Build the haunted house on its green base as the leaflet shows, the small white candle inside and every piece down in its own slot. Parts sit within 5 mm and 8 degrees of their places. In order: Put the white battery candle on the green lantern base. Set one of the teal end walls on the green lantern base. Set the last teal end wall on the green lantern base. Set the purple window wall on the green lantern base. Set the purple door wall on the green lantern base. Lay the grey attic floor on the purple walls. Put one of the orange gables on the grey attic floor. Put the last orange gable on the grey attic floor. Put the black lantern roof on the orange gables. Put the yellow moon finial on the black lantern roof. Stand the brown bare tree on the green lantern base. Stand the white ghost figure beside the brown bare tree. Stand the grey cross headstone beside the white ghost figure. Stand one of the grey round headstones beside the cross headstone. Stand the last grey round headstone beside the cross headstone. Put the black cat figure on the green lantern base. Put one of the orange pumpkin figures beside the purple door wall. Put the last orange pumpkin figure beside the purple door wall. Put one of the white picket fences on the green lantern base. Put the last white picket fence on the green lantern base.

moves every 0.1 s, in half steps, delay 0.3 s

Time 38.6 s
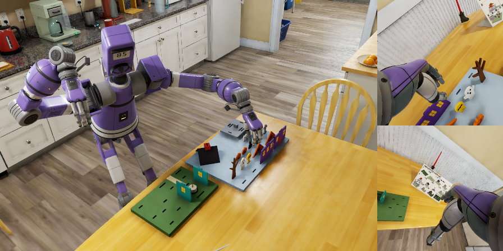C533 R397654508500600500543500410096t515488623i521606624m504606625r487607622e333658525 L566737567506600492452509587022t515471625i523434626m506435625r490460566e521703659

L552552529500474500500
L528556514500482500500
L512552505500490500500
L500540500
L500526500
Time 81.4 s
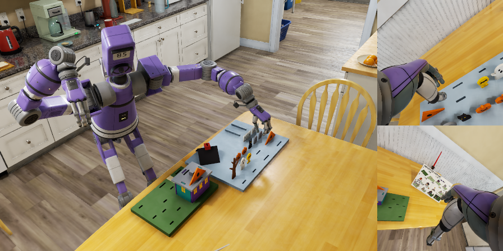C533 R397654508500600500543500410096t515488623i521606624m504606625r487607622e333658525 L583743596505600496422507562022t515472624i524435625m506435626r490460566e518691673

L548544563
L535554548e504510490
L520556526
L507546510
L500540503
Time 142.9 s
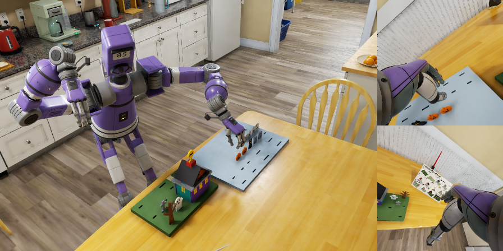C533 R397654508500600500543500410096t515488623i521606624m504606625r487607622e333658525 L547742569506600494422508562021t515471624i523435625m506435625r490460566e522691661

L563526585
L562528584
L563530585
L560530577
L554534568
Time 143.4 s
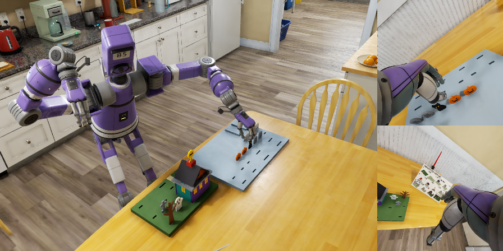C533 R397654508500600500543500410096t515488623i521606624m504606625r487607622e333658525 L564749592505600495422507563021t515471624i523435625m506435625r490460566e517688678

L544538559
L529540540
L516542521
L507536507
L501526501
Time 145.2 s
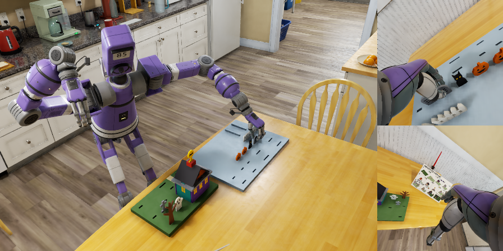C533 R397654508500600500543500410096t515488623i521606624m504606625r487607622e333658525 L579765612505600495422507562011t515466624i523440625m506440625r490460566e514688683

Lt500499500i500501500m500501500
Lt501493498i500502499m500501499r500500499
Lt501488495i499505497m500503497r500500497
Lt501485494i498507497m499506496
Lr500500497
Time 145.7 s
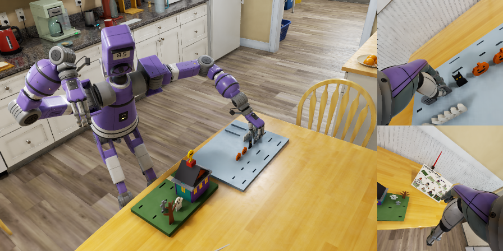C533 R397654508500600500543500410096t515488623i521606624m504606625r487607622e333658525 L579765612506600495422507562003t515464625i524445626m506445626r490460566e514688683

Lm499507497r500500497
Li499508497
Lr500500497
hold
L500494500r500499497
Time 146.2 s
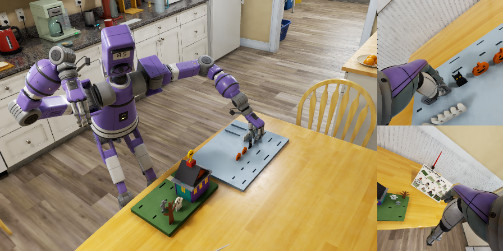C533 R397654508500600500543500410096t515488623i521606624m504606625r487607622e333658525 L579765612505600495422507562001t515461624i523445625m506445625r490460562e514688683

L500482500
L494466500
L487454496r500499499
L468450490
L440456480
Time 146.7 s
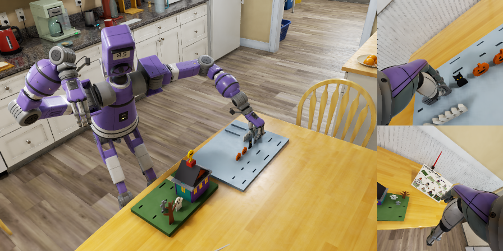C533 R398654508500600500543500410096t515488623i521606624m504606625r487607622e333658525 L579763612506600495422507562001t515461624i524446625m506445625r490459558e514688683

L417466470r500499499
L403474460500500500500
L403480455
L400482449
L400484446
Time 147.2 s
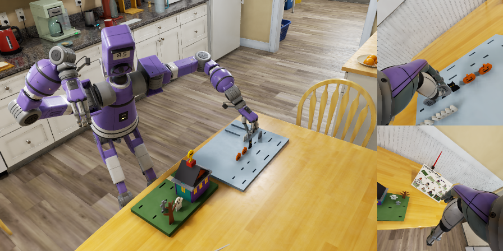C533 R397654508500600500543500410096t515488623i521606624m504606625r487607622e333658525 L567752608506600495422508562001t515461624i524446625m506445625r490458556e511683689

L404486445
L407486442
L405484440
L408484440
L408486437500500500500e533530416
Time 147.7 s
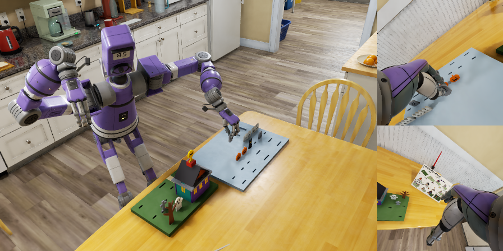C533 R397654508500600500543500410096t515488623i521606624m504606625r487607622e333658525 L541747595506600495422508562001t515461624i524446625m506445625r490457556e512684687

L408486435e533528400
L411486434
L409488433
L412488433
L414488431e497522364
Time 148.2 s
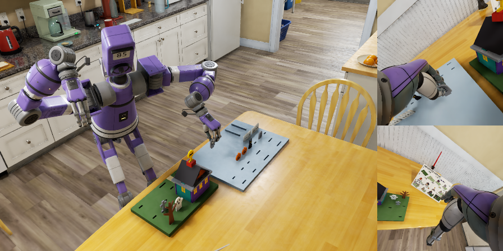C533 R397654508500600500543500410096t515488623i521606624m504606625r487607622e333658525 L516743578507600494422509562001t515461624i524446625m506445625r490457556e520692667

L415490430e486516365
L415492427e473516367
L416494426e461514371
L418494424e457486379
L419496423e451458385
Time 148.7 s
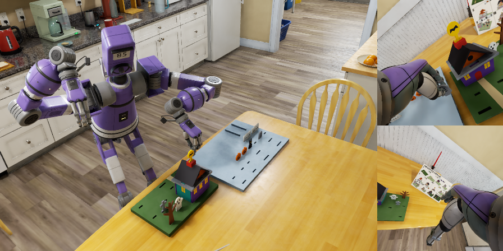C533 R398654508500600500543500410096t515488623i521606624m504606625r487607622e333658525 L495740562506600495422508562001t515461624i524446625m506445625r490457556e522699633

L423498421e447440395
L426500418e439440403
L430504414499502499500e430466414
L435508411e425496425
L442518406e426508435
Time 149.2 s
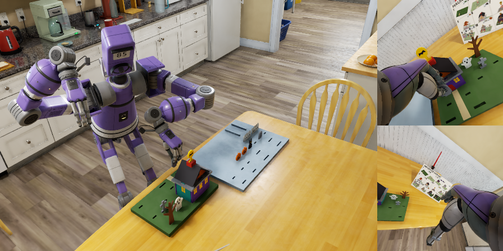C533 R398654508500600500543500410096t515488623i521606624m504606625r487607622e333658525 L470739539506600495422508562001t515461624i524446625m506445625r490457556e510693600

L452526404t503487495i498508497e423516442
L462532403e423518451
L473538402e425528461
L485544407e428538469
L495546420e434544477
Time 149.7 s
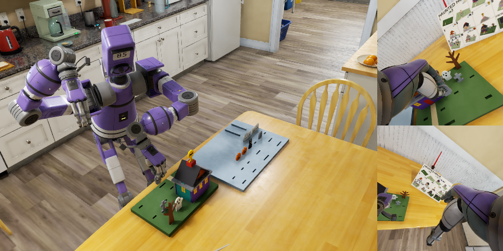C533 R397654507500600500543500410096t515488623i521606624m504606625r487607622e333658525 L455741517507600495422509562001t515461624i524446625m506445625r490457556e489690580

L504548436e444542484
L508548453
L507542471
L505532488
L504522498
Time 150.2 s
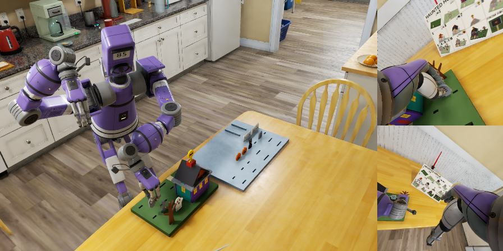C533 R397654507500600500543500410096t515488623i521606624m504606625r487607622e333658525 L450753491507600495422508562001t515462624i524446625m506445625r490457556e470699572

hold
hold
hold
hold
L504502501497498503500
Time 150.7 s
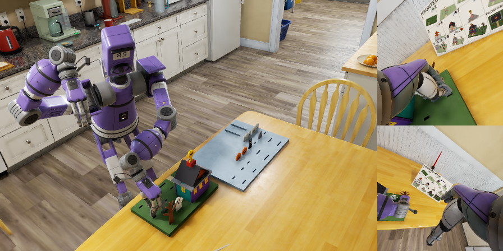C533 R398654508500600500543500410096t515488623i521606624m504606625r487607622e333658525 L451760487507600494423509563001t515462624i524446625m506445625r490457556e466703571

L504504501496496504500t501486496m500505498
L504508501
L501510501
L500512500
L500512500
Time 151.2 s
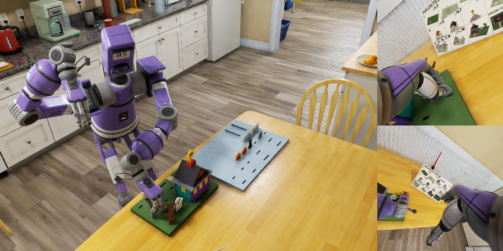C533 R398654508500600500543500410096t515488623i521606624m504606625r487607622e333658525 L451761488505600493421509561001t515462624i524446625m506445625r490457556e467703572

L500500500
hold
hold
L501500501
hold
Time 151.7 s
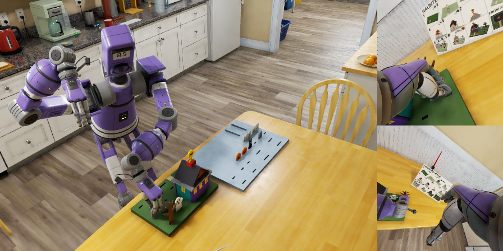C533 R397654508500600500543500410096t515488623i521606624m504606625r487607622e333658525 L451761488505600493421509561001t515462624i524446625m506445625r490457556e467704572

hold
L500496500
L500492500
L500492500
hold
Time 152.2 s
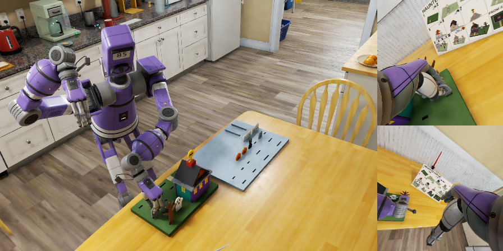C533 R397654508500600500543500410096t515488623i521606624m504606625r487607622e333658525 L452762488505600493421509561001t515462624i524446625m506445625r490457556e467704572

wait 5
L499500499
hold
hold
hold
L500500500500498503500
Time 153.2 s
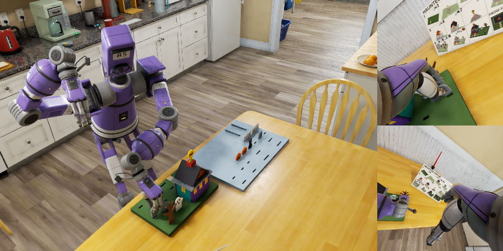C533 R397654508500600500543500410096t515488623i521606624m504606625r487607622e333658525 L452760488505600493421509561001t515462624i524446625m506445625r490457556e467703572

L499502499502492507500
L497506497503490508500
L496510499
L500510500
L501512501
L501514501
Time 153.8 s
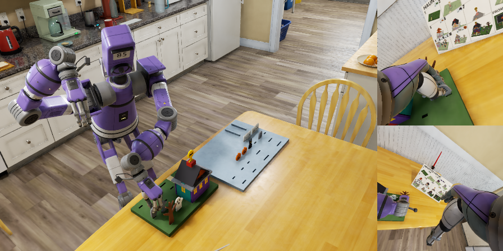C533 R398654508500600500543500410096t515488623i521606624m504606625r487607622e333658525 L451761487501600494418505558001t515462624i524446625m506445625r490457556e465704571

L500500500
Lt503486495m500507497
hold
hold
hold
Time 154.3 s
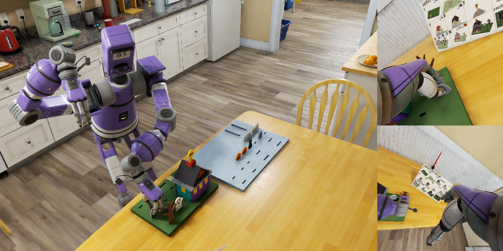C533 R398654508500600500543500410096t515488623i521606624m504606625r487607622e333658525 L451763488501600494418504557001t514462624i524446625m506445625r490457556e465705571

hold
L500496500
L500492500
hold
hold
hold
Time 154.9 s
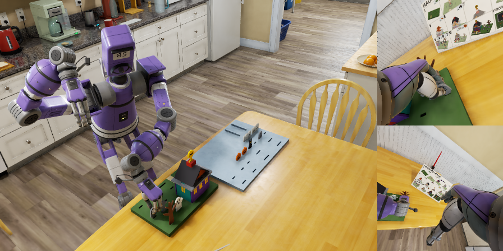C533 R397654508500600500543500410096t515488623i521606624m504606625r487607622e333658525 L451762487501600494418504557001t515462624i524446625m507445625r490457556e465704571

L501500499504502496500
L501500499510502493500
L500500497511502491500
L499498499508502491500
L500498500505500494500
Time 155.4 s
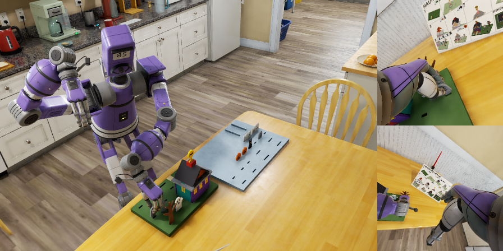C533 R398654508500600500543500410096t515488623i521606624m504606625r487607622e333658525 L451761487502600495419505558001t515462624i524446625m507445625r490457556e465704571

hold
hold
hold
hold
L500502500
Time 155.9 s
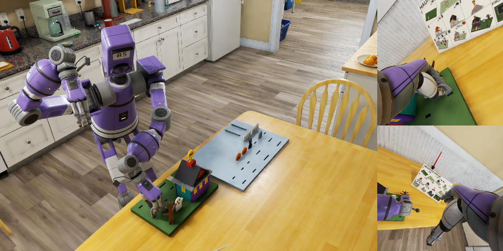C533 R397654508500600500543500410096t515488623i521606624m504606625r487607622e333658525 L451761487508600502419505559001t515462624i524446625m507445625r490457556e459703570

Lt504486495
L500506500
L500510500
L500512500
L500510500
L500510500
L500512500
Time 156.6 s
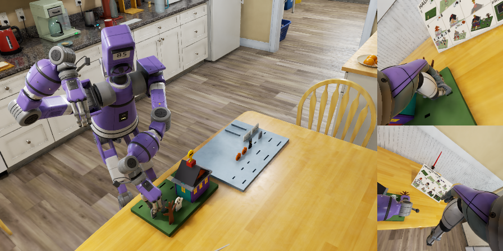C533 R397654508500600500543500410096t515488623i521606624m504606625r487607622e333658525 L451762487508600502419505559001t516462624i524446625m507445625r490457556e459703570

L500512500
L500510500
hold
hold
Lt502491497i499505498m500504498
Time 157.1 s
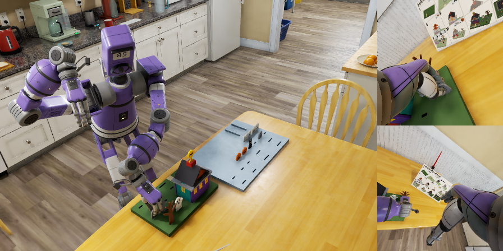C533 R397654508500600500543500410096t515488623i521606624m504606625r487607622e333658525 L451765487508600502419505559001t515462624i524446625m507445625r490457556e457705570

Lt500498500i500501500m500501500
L501500499t500501500i500499500m500499500
L501498499t500501500i500498500m500498500
L500488500t500501500i500498500m500498500
L500474500t500502500i500497500m500497500
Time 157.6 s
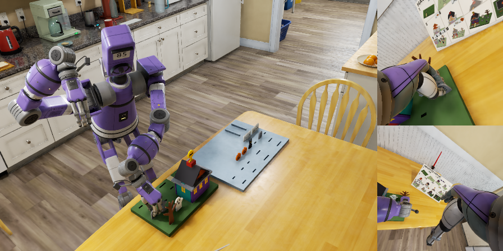C533 R397654508500600500543500410096t515488623i521606624m504606625r487607622e333658525 L451765487508600502419505559002t515462625i524446625m507445625r490457556e457705570

L504454501t500506500i500493500m500494500r500501502
L510438504500502500500t500507500i500492500m500492500r500501505
L527424512r500501505e555458505
L548422522r500501506
L568426530r500501505
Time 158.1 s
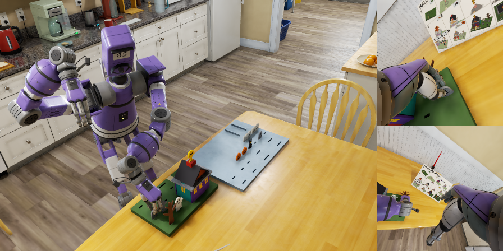C533 R397654508500600500543500410096t515488623i521606624m504606625r487607622e333658525 L452760487508600502419505559010t515466625i524441625m507440625r490457556e459703570

L579434535r500501504
L585444537
L591450540500500500500e584472545
L594456543e583474552
L592460544499502501500e576480553
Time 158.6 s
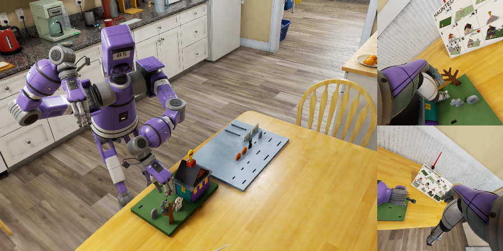C533 R398654508500600500543500410096t515488623i521606624m504606625r487607622e333658525 L465740493508600501420506559021t515471625i524435625m507434625r490459565e479693574

L594466546e572488561
L595468547e565486562
L594476551e558488561
L594480554500500500500e555494567
L590490561e554498577
